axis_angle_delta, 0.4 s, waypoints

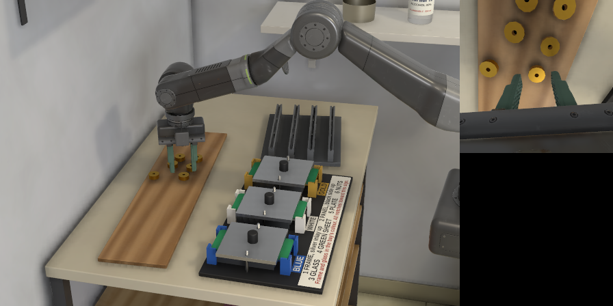R 778 65 48, 0 0 -100, -87 -50 0, 42. Base. Camera 17 1526 948, 35 -81 -47, -92 -39 -2

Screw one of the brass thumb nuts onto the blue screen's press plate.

position: -0.1 0.0 -2.2; rotation: 0.15 0.58 -0.80 0.2
base: 0.0 0.0 0.0
